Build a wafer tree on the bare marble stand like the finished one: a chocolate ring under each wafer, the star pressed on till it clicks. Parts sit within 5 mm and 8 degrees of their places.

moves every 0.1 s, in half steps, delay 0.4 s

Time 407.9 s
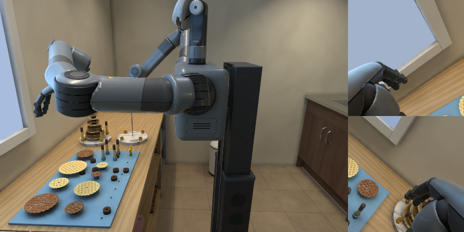C517 R427586558500600500400500498096t517487622i529606624m506607625r482607621e520484567 L391565464500600500600500503096t517513622i529394623m506393625r482393621e447528381

hold
L506496485
L516488462500498500500
L524480437500496500500
L533474418500494500500
L536472408500492500500
L537472407500492500500
L536472408500492498500
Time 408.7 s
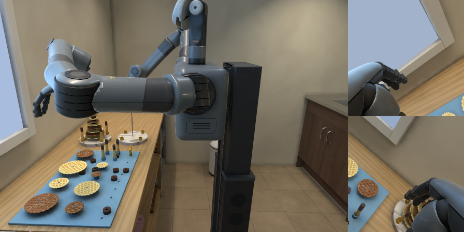C517 R427587558500600500400500498096t517487622i529606624m506607625r482607621e520484567 L394563456500600500600500504096t517513622i529394623m506393625r482393621e451527374

L538472411498492498500
L538472409498492498500
L536472408498490500500
L536472408500490500500
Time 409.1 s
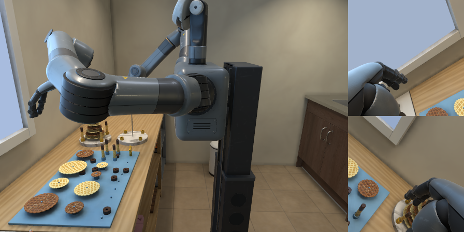C517 R427586558500600500400500498096t517487622i529606624m506607625r482607621e520484567 L402556436500600501599500510096t517513622i529394623m506393625r482393621e464524357

L536472408500490498500
L536472408498490498500
L536472408498492498500
L536472410500492498500
